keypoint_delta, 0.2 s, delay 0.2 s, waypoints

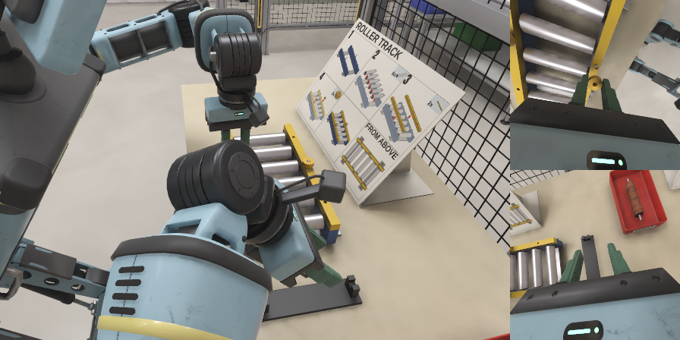R 103 389 279, 63 76 14, 21 0 -98, 46. L -25 452 587, -2 100 1, -96 -1 -29, 25. Base. Camera 564, 2 65 76, 100 -4 0

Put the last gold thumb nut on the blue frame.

R500499501 L505507486512500499493499498 B499500500
